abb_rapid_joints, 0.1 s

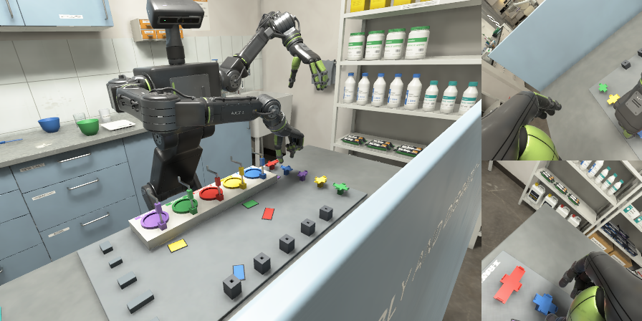R joints 88 8 -95 85 98 -47 -17, 429 146 75, 1 2 -100, 0 100 2, 25, tips 15 19 124, 15 75 125, 6 43 74, -10 40 66, -22 39 60. L joints -7 129 28 123 104 -57 53, 414 259 300, 0 0 -100, -100 0 0, 96, tips 15 12 123, 21 -106 124, 4 -106 125, -13 -107 122, -28 -104 102. Torso joints 435. Base. Camera 961 -512 423, -70 59 -39, 66 75 -6
T_ROB_R: MoveAbsJ [87.5,8.2,-95.0,85.1,98.2,-47.1,-17.2], vmax, fine, tool0;
T_ROB_R: g_MoveTo 25.5;
T_ROB_R: Set_thumb [14.7,18.8,123.9];
T_ROB_R: Set_index [15.3,75.0,125.3];
T_ROB_R: Set_middle [5.8,43.5,74.1];
T_ROB_R: Set_ring [-10.1,40.0,65.8];
T_ROB_R: Set_little [-21.6,39.3,59.7];
T_ROB_L: MoveAbsJ [-6.7,129.3,28.2,122.8,103.6,-57.4,52.8], vmax, fine, tool0;
T_ROB_L: g_MoveTo 96.0;
T_ROB_L: Set_thumb [15.0,12.0,123.1];
T_ROB_L: Set_index [21.1,-105.6,124.2];
T_ROB_L: Set_middle [4.0,-106.2,125.3];
T_ROB_L: Set_ring [-12.6,-106.9,121.5];
T_ROB_L: Set_little [-28.2,-104.4,102.2];
Set_torso [435.4];
Set_base [0.0,0.0,0.0];

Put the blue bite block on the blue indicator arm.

T_ROB_R: MoveAbsJ [86.6,8.1,-95.4,84.8,97.6,-46.5,-17.5], vmax, fine, tool0;
T_ROB_R: g_MoveTo 25.6;
T_ROB_R: Set_thumb [14.8,18.6,124.0];
T_ROB_R: Set_index [15.2,74.8,125.2];
T_ROB_R: Set_middle [5.8,43.6,74.3];
T_ROB_R: Set_little [-21.4,39.3,59.7];
